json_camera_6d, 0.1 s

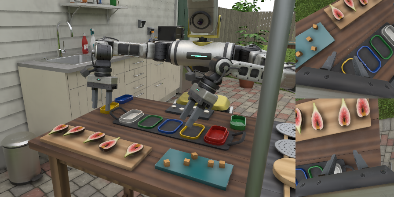R -183 31 936, -7 98 16, -90 -14 42, 51. L 132 72 809, -50 85 19, -18 -31 93, 51. Base. Camera 407, 0 -95 -31
{"right": {"position": [-0.183, 0.031, 0.936], "rotation": [-0.431, 0.117, -0.895, -0.900, -0.135, 0.415], "gripper": 0.051}, "left": {"position": [0.132, 0.072, 0.809], "rotation": [-0.848, -0.432, -0.307, -0.180, -0.310, 0.933], "gripper": 0.051}, "base": [0.000, 0.000, 0.000]}

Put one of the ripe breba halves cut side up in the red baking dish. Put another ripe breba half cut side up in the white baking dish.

{"right": {"position": [-0.233, 0.041, 0.908], "rotation": [-0.408, 0.042, -0.912, -0.907, -0.132, 0.400], "gripper": 0.051}, "left": {"position": [0.070, 0.083, 0.776], "rotation": [-0.749, -0.383, -0.540, -0.468, -0.272, 0.841], "gripper": 0.051}, "base": [0.000, 0.000, 0.000]}
